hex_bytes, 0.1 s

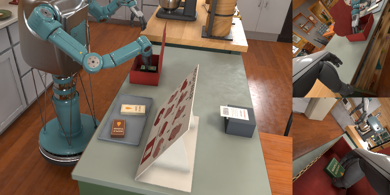R 38 711 1378, 15 99 4, 14 -6 99, 45, tips 15 16 125, 22 75 125, 4 76 125. L -36 597 1735, 0 100 0, -79 0 61, 75, tips 15 -2 124, 21 -92 126, 4 -92 125. Base. Camera 739, 2 56 83, 100 -4 0

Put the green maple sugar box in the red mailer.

8047FE809800800800AEE7EF78A80D7FE83B80B7FF82C80780080080080080080037F800800800800800800800800800800800800
